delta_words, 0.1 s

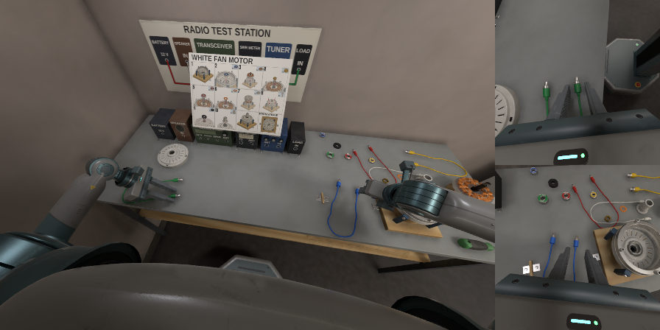R 465 576 287, 25 85 47, 89 0 -46, 37. L -323 647 312, 51 86 6, 11 0 -99, 37. Base. Camera 663, 0 81 59, 100 0 0

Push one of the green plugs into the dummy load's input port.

R right 0 L right 0 close 37 B500500500
